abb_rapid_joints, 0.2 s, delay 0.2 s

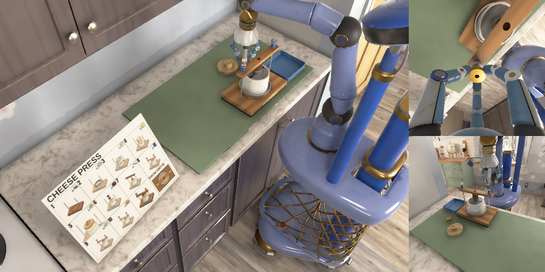R joints -24 5 -9 88 1 87 -173, 435 104 270, 0 1 -100, -99 -12 0, 25, tips 0 -20 146, 18 10 146, -17 11 146. Torso joints 506. Base. Camera -229 1039 1231, 43 -45 -78, -74 -68 -1
MoveAbsJ [-23.8,4.8,-9.3,88.4,1.2,86.9,-172.7], vmax, fine, tool0;
g_MoveTo 25.2;
Set_thumb [0.0,-20.3,146.2];
Set_index [18.2,10.5,146.1];
Set_middle [-17.5,10.6,146.2];
Set_torso [506.1];
Set_base [0.0,0.0,0.0];

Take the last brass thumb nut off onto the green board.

MoveAbsJ [-23.8,4.9,-9.3,87.4,1.1,87.9,-172.5], vmax, fine, tool0;
g_MoveTo 10.2;
Set_thumb [0.0,-5.5,139.2];
Set_index [-2.4,0.0,135.1];
Set_middle [2.3,-0.7,135.1];
Set_base [0.0,0.1,0.0];
